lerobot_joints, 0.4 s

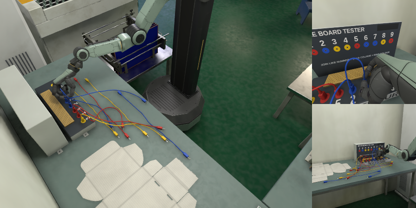R joints 9 33 63 21 -47 26, 855 -11 828, 32 55 -77, 87 -48 2, 0, tips 21 42 129, 25 68 132, 8 52 81, -13 48 73. Torso joints 596. Base. Camera 999 916 1761, -41 -48 -78, -76 66 0
{"j1.pos": 8.7, "j2.pos": 32.9, "j3.pos": 63.5, "j4.pos": 20.9, "j5.pos": -47.4, "j6.pos": 26.4, "grip.pos": 0, "thumb_x.pos": 20.7, "thumb_y.pos": 42.4, "thumb_z.pos": 128.7, "index_x.pos": 25.0, "index_y.pos": 68.3, "index_z.pos": 131.9, "middle_x.pos": 8.1, "middle_y.pos": 52.2, "middle_z.pos": 81.3, "ring_x.pos": -13.3, "ring_y.pos": 48.3, "ring_z.pos": 72.7, "t1.pos": 595.6, "forward.pos": 0.0, "left.pos": 0.0, "turn_left.pos": 0.0}

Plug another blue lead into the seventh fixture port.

{"j1.pos": 8.8, "j2.pos": 33.6, "j3.pos": 58.0, "j4.pos": 22.4, "j5.pos": -43.4, "j6.pos": 24.1, "grip.pos": 0, "thumb_x.pos": 26.5, "thumb_y.pos": 71.4, "thumb_z.pos": 108.8, "index_x.pos": 31.0, "index_y.pos": 39.3, "index_z.pos": 108.9, "middle_x.pos": 8.1, "middle_y.pos": 52.8, "middle_z.pos": 76.3, "ring_x.pos": -13.3, "ring_y.pos": 50.0, "ring_z.pos": 68.6, "t1.pos": 594.9, "forward.pos": 0.0, "left.pos": 0.0, "turn_left.pos": 0.0}
